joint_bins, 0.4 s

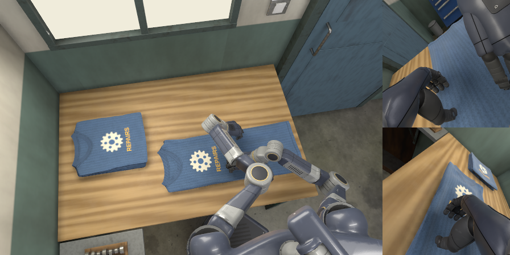R joints 42 46 -83 104 67 -73 -33, 385 -19 39, 0 0 -100, 8 100 0, 49, tips 15 15 124, 21 79 125, 4 79 125, -13 80 122, -28 82 109. L joints -45 80 102 62 -51 -86 -109, 541 -19 38, 0 1 -100, -9 100 1, 49, tips 15 -15 124, 21 -79 125, 4 -79 126, -12 -80 122, -28 -82 109. Torso joints 509. Base. Camera 103 273 1314, 38 -8 -92, -16 -99 2

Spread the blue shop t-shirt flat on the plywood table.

133 121 122 124 124 133 120 131 128 128 128 128 128 128 128 128 128 128 128 128 128 128 128 130 124 130 126 132 130 125 131 128 128 128 128 128 128 128 128 128 128 128 128 128 128 128 128 128 128 128
